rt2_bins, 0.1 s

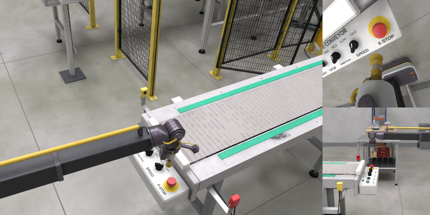R 151 1041 865, 0 0 -100, 95 -31 0, 40. Camera 812 526 1885, -62 43 -66, 51 86 8

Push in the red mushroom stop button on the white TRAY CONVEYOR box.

0 131 130 115 128 128 128 0
